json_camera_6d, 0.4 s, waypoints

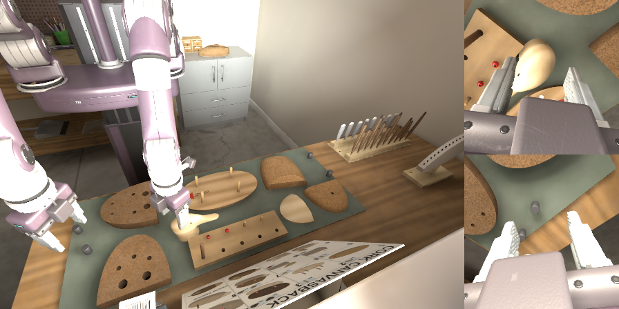R -375 177 485, -4 75 66, -19 65 -74, 60. L -158 169 583, -6 77 64, -79 -43 44, 60. Base. Camera 644, 4 -76 -65
{"right": {"position": [-0.375, 0.177, 0.485], "rotation": [0.982, 0.155, -0.110, -0.185, 0.646, -0.741], "gripper": 0.060}, "left": {"position": [-0.158, 0.169, 0.583], "rotation": [-0.611, 0.477, -0.632, -0.789, -0.429, 0.439], "gripper": 0.060}, "base": [0.000, 0.000, 0.000]}

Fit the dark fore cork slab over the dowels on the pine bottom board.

{"right": {"position": [-0.344, 0.260, 0.467], "rotation": [0.979, -0.101, 0.180, 0.202, 0.647, -0.735], "gripper": 0.060}, "left": {"position": [-0.161, 0.220, 0.530], "rotation": [-0.867, 0.304, -0.395, -0.497, -0.584, 0.642], "gripper": 0.060}, "base": [0.000, 0.000, 0.000]}
